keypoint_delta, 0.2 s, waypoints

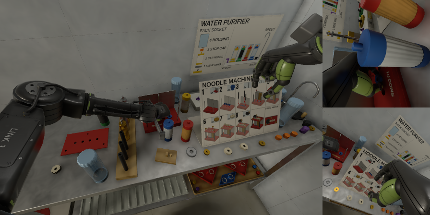R 271 222 306, 0 100 0, -14 0 99, 18, tips 15 24 124, 15 71 125, 7 43 74, -10 40 66, -21 39 59. L -14 538 484, -27 87 42, -83 1 -56, 9, tips 14 -29 124, 15 -63 125, 7 -45 62, -10 -43 56, -22 -42 51. Base. Head 2 44. Camera 1400, 0 69 72, 100 0 0

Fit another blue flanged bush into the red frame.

R500500500499500505500500496t500500500i500500500m500500500r500500499l500500500 L499502500508499505493500495t502494498i501506499m500500501r500501500l500500500 B500500500 E501500
